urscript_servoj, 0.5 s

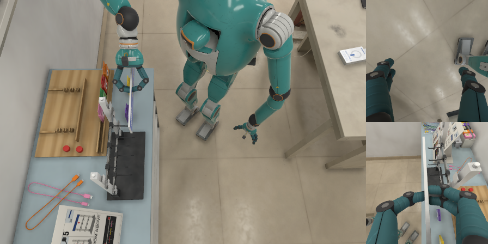R joints 118 61 -92 116 76 -45 143, 508 -14 1123, 55 44 -71, 64 -77 3, 0, tips 0 -10 129, 12 8 130, -12 8 130. L joints 4 30 -70 40 -153 11 -42, 31 364 352, 0 0 -100, 2 -100 0, 126, tips 0 75 145, 12 -74 147, -12 -74 147. Torso joints 481. Base. Camera 765 391 1916, -33 -23 -92, -62 78 3
servoj([2.0611, 1.0696, -1.5999, 2.0293, 1.3339, -0.7941, 2.4919]) # right
rq_move(254) # right
set_thumb([0.000, -0.010, 0.129]) # right
set_index([0.012, 0.008, 0.130]) # right
set_middle([-0.012, 0.008, 0.130]) # right
servoj([0.0685, 0.5211, -1.2174, 0.6940, -2.6678, 0.1949, -0.7280]) # left
rq_move(0) # left
set_thumb([0.000, 0.075, 0.145]) # left
set_index([0.012, -0.074, 0.147]) # left
set_middle([-0.012, -0.074, 0.147]) # left
set_torso([0.481])
set_base([0.000, 0.000, 0.0000])

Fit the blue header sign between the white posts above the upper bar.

servoj([2.0450, 0.7784, -1.5598, 1.4952, 1.5611, -0.7960, 2.1514]) # right
rq_move(255) # right
set_thumb([0.000, 0.007, 0.116]) # right
set_index([0.012, -0.009, 0.118]) # right
set_middle([-0.012, -0.007, 0.121]) # right
servoj([0.0676, 0.5220, -1.2138, 0.6961, -2.6715, 0.1956, -0.7272]) # left
